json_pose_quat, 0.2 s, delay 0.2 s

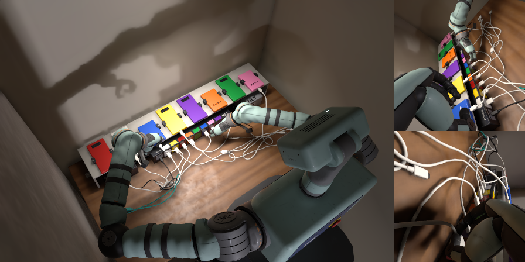R 510 -94 829, 47 0 -88, 0 100 0, 0, tips 16 30 90, 16 43 91, 6 37 54. L 470 228 1044, 9 2 -100, -26 97 -1, 9, tips 15 -24 90, 14 -55 92, 5 -36 62. Base. Camera -85 446 2074, 44 -32 -84, -56 -83 2
{"right": {"position": [0.510, -0.094, 0.829], "rotation": [0.243, -0.002, 0.970, 0.000], "gripper": 0.000, "thumb": [0.016, 0.030, 0.090], "index": [0.016, 0.043, 0.091], "middle": [0.006, 0.037, 0.054]}, "left": {"position": [0.470, 0.228, 1.044], "rotation": [0.046, -0.129, 0.991, 0.003], "gripper": 0.009, "thumb": [0.015, -0.024, 0.090], "index": [0.014, -0.055, 0.092], "middle": [0.005, -0.036, 0.062]}, "base": [0.000, 0.000, 0.000]}

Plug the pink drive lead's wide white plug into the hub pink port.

{"right": {"position": [0.512, -0.097, 0.829], "rotation": [0.244, 0.000, 0.970, -0.001], "thumb": [0.016, 0.033, 0.087], "index": [0.016, 0.043, 0.088], "middle": [0.006, 0.036, 0.058]}, "left": {"position": [0.473, 0.228, 1.043], "rotation": [0.044, -0.129, 0.991, 0.004], "thumb": [0.015, -0.023, 0.091], "middle": [0.005, -0.036, 0.063]}}
